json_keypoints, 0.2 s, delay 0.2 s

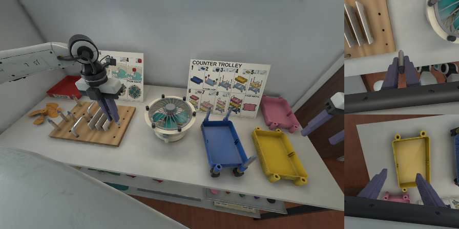R 587 -356 198, -1 0 -100, 0 100 0, 75. L 367 381 201, -6 -2 -100, 24 -97 0, 15. Base. Head 23 48. Camera 142 31 601, 62 26 -74, 39 -92 0
{"right": {"points": [588.0, -356.3, 318.3, 587.4, -403.6, 198.1, 587.4, -308.2, 198.5]}, "left": {"points": [374.3, 383.1, 320.8, 371.1, 364.3, 201.1, 362.8, 398.1, 201.0]}, "base": [0.0, 0.0, 0.000], "head": [0.401, 0.837]}

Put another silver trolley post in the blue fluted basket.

{"right": {"points": [588.1, -356.7, 318.6, 587.5, -403.9, 198.4, 587.6, -308.5, 198.7]}, "left": {"points": [371.5, 295.3, 315.2, 363.6, 287.3, 195.3, 364.8, 307.3, 195.6]}, "base": [0.1, 0.0, 0.000]}
